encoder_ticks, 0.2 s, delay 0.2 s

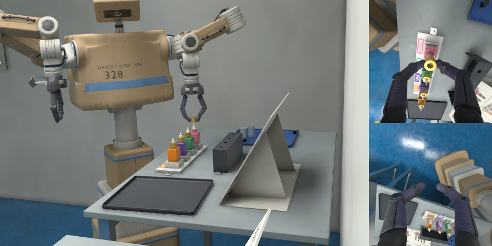R joints 140 54 -123 139 -75 25 14, 269 -326 1071, 0 0 -100, -92 40 0, 23, tips 0 -20 146, 0 20 146. L joints 116 28 -114 142 -66 5 77, 251 212 991, 0 0 -100, 55 84 0, 19, tips 0 17 146, 0 -18 146. Torso joints 556. Base. Camera 1822 -567 1357, -88 41 -21, 43 90 -5
3645,2662,652,3631,1191,2331,2207,23,0,-20,146,0,20,146,3370,2372,753,3667,1298,2106,2926,19,0,17,146,0,-18,146,556,0,0,2048

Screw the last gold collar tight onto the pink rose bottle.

3645,2662,652,3631,1191,2331,2207,23,0,-20,146,0,20,146,3320,2360,730,3649,1298,2049,2930,4,0,2,139,0,4,137,556,0,0,2048
